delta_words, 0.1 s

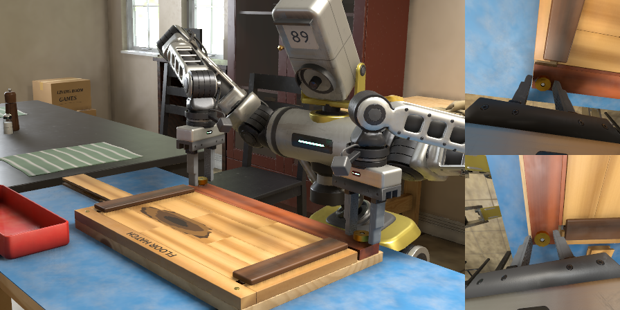R -67 372 1326, 0 100 0, -61 0 -79, 42. L 225 371 991, 0 100 0, -59 0 81, 42. Base. Camera 1287, 0 23 97, 100 -1 0

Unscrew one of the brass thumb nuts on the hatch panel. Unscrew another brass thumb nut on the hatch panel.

R cw 7 L left 1 cw 7 B500500500
